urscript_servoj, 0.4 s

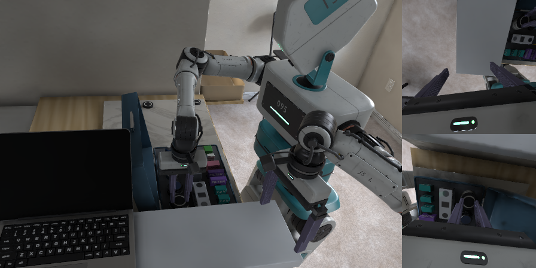R joints 103 2 -104 73 -73 81 -9, 481 39 978, 0 0 -100, 97 -22 0, 31. L joints 128 68 -96 113 116 -111 50, 350 320 1147, 0 0 -100, 0 -100 0, 128. Torso joints 382. Base. Camera 770 664 1749, -38 -70 -61, -91 40 10
servoj([1.8056, 0.0328, -1.8085, 1.2762, -1.2763, 1.4216, -0.1512]) # right
rq_move(192) # right
servoj([2.2424, 1.1813, -1.6727, 1.9801, 2.0291, -1.9371, 0.8720]) # left
rq_move(0) # left
set_torso([0.382])
set_base([0.000, 0.000, 0.0000])

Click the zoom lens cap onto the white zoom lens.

servoj([1.7760, 0.0268, -1.8252, 1.2686, -1.2949, 1.3978, -0.1536]) # right
servoj([2.2391, 1.1785, -1.6747, 1.9735, 2.0261, -1.9360, 0.8672]) # left
set_base([0.000, 0.000, 0.0002])
